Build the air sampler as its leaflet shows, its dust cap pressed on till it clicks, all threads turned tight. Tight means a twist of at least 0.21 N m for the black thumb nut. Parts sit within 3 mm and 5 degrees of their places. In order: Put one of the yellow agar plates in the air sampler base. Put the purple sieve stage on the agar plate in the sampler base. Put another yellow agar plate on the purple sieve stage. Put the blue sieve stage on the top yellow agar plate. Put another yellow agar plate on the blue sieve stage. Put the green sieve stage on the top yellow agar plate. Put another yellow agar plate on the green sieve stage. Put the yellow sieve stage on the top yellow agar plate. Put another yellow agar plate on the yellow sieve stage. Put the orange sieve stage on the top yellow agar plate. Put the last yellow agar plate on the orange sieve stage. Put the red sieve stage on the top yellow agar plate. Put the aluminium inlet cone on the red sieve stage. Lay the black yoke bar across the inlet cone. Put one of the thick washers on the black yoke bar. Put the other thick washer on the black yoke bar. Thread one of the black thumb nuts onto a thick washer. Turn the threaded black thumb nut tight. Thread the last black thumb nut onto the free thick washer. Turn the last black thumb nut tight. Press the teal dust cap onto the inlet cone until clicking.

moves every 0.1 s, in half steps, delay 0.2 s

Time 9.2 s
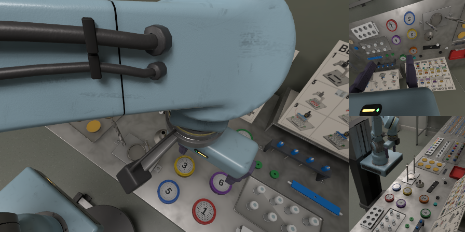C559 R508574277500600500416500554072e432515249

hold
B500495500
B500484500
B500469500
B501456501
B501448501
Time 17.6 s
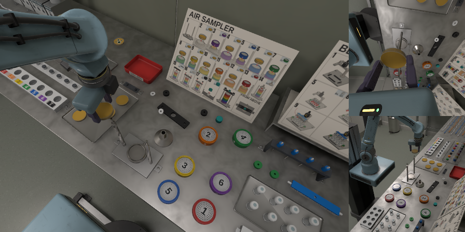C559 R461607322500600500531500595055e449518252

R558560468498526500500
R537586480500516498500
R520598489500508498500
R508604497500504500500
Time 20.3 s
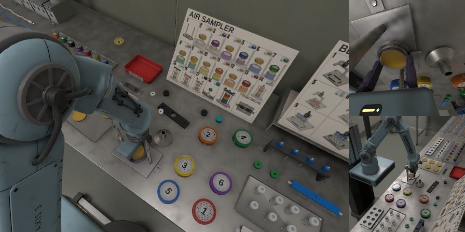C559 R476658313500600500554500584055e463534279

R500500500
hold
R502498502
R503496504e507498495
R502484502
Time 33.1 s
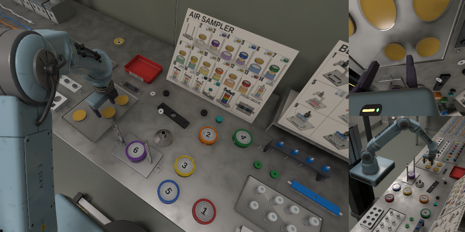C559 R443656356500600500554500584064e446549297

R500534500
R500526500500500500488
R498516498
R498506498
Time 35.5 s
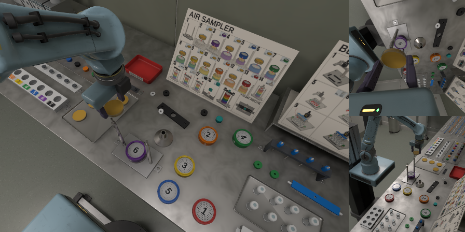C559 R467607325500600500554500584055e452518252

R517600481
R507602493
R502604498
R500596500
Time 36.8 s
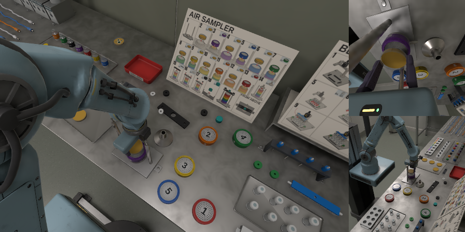C559 R476646313500600500554500584055e461527269

R500510500
R500522500
R500526500
R500522500
R500518500
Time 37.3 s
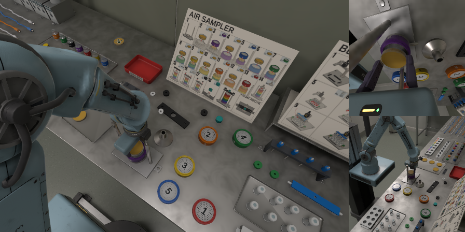C559 R476649313500600500554500584055e461529271

R500514502
R500508500
hold
hold
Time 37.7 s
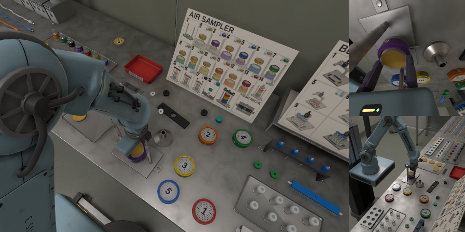C559 R476653314500600500554500584055e462531274

R500502500500500500510
R500502500500500500508
hold
hold
R500498500
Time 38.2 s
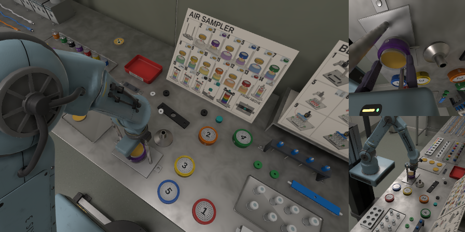C559 R476653313500600500554500584062e463531275

R500496502
R503492504
R502478502
R500458500e499478466
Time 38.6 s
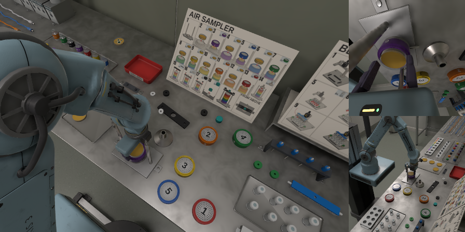C559 R476652314500600500554500584063e462531274

R498428500e491468445
R502404500e479460431
R503392495500502500500
R510394488500504500510
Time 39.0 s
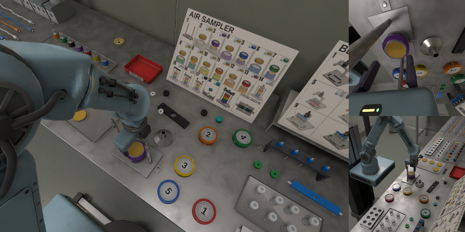C559 R476643314500600500554500584063e461526267

R523400478500508500500
R537414464500514500500
R556444444500520500500
R570480430500524500500
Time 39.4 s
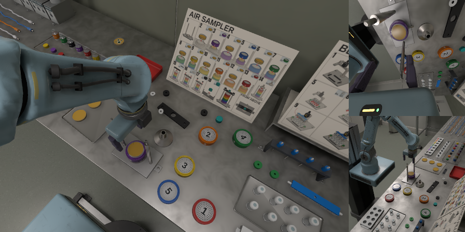C559 R480617310500600500557500582072e456518251

R573514425500524502500
R569538428498524500500
R564560435498524500500
R556574442500520500500
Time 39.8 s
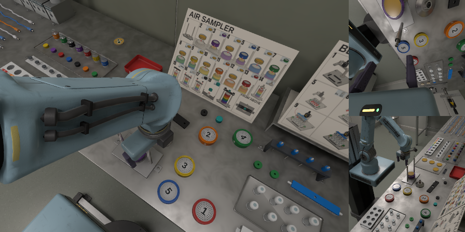C559 R495615295500600501571500571072e456516241

R545588454500516498500
R533596464500512498500
R523600478500508500500
R514600486
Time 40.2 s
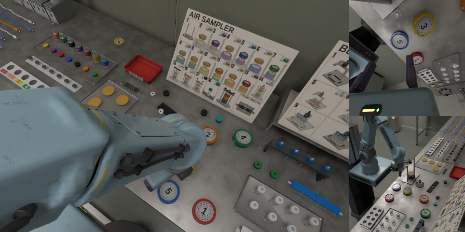C559 R506632283500600500580500560072e465519246

R505578495500502500500
R502552498
R500524498
hold
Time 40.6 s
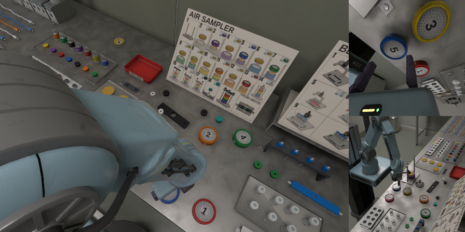C559 R508652281500600500582500557072e478527258

hold
hold
hold
hold
hold
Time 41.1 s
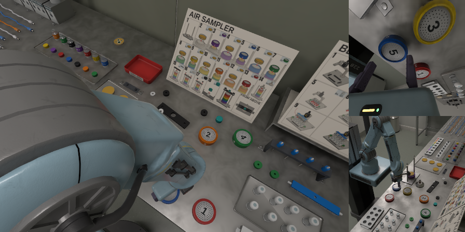C559 R508653280500600500582500557072e480528259

R498514502
R498528502
R498534502
R498528500500500500486
R498516498
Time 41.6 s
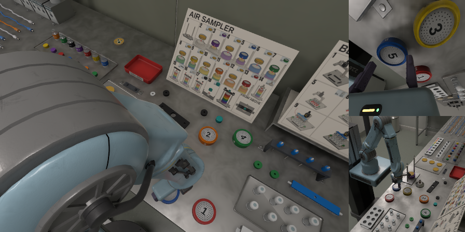C559 R508657281500600500582500557072e482530261

hold
hold
hold
R500500498500500500494
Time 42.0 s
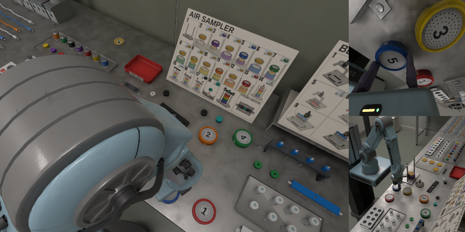C559 R508660281500600500582500557063e485532263

hold
R500500500
hold
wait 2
R500482500
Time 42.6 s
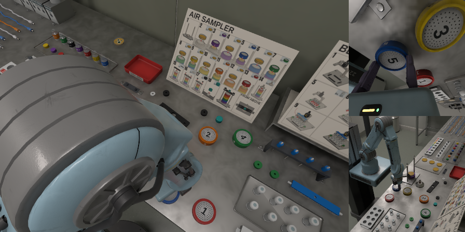C559 R508660281500600500582500557062e485532263

R500460500
R498430500e455460459
R498408500e440452443
R500398500e435454436
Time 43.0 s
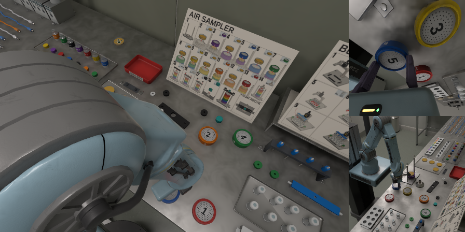C559 R508656281500600500582500557062e482530261

R500396500
R497396505500498500500
R491396509500496500500
R476404528500492500500
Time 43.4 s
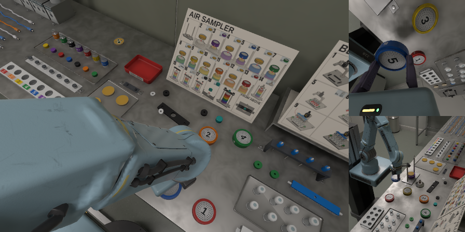C559 R507632281500600500582500557062e468520247

R461418545500486500500
R447430559500480500500
R440440564500478500500
R436448569500478500500
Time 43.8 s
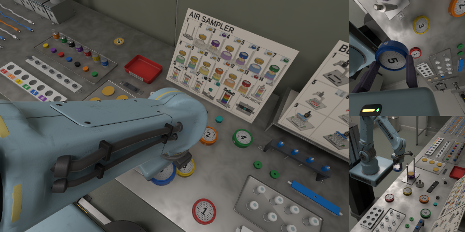C559 R501612288500600500577500564062e457515237

R435460571500476500500
R433484572500476500500
R433510572500476502500
R446550557500480502500
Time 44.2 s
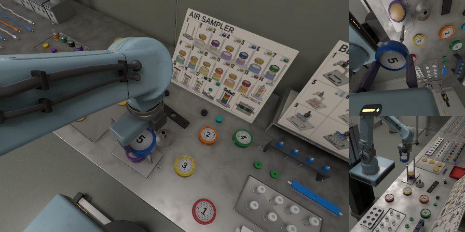C559 R487602303501600500564500577062e453515237

R466582538500486500500
R483598519
R493604507
R500602500
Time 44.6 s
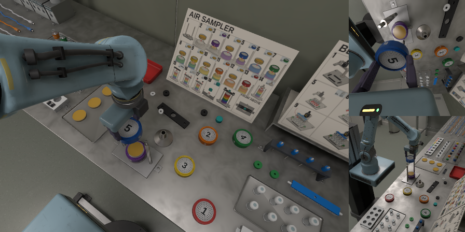C559 R477615314500600500554500584062e454517248

R502600498
R500574498
R500550498
R502522500
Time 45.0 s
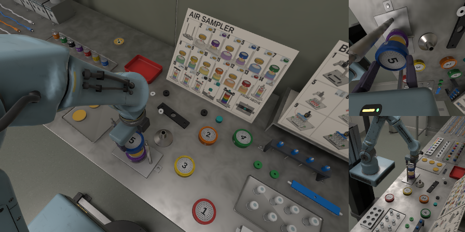C559 R476636314500600500554500584062e459523261

R502508500
hold
hold
hold
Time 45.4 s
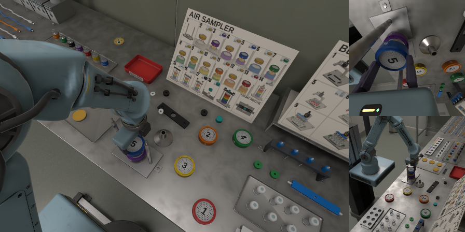C559 R476641314500600500554500584062e460526266

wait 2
R500512500
R500524500
R502530500
R502528498
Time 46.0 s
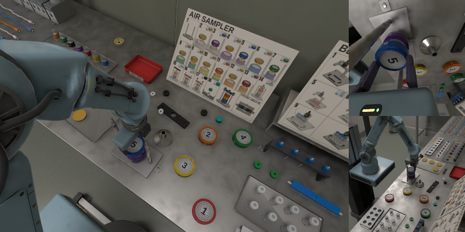C559 R476643314500600500554500584062e460526267

R500522498
R500516500
hold
hold
